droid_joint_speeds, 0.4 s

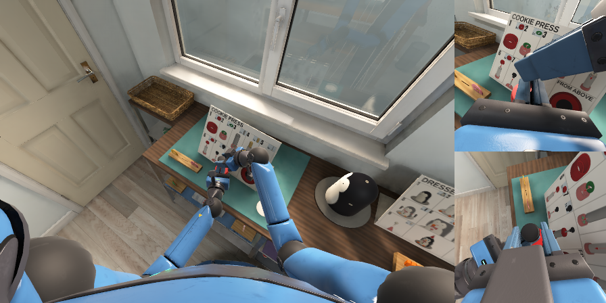R joints -20 10 98 29 -72 -40, 553 62 239, 37 62 -69, 86 -51 0, 42. L joints -28 -9 93 -75 -25 -101, 553 63 196, 98 -7 -21, -7 -100 0, 9. Torso joints 815. Base. Camera 103 5 931, 58 4 -81, 7 -100 0

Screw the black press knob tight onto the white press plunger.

[-0.06, 0.12, -0.05, -0.19, -0.24, 0.13, 0.49, 0.00, 0.00, 0.00, 0.00, 0.00, 0.00, 1.00, 0.000, 0.000, 0.000, 0.000]
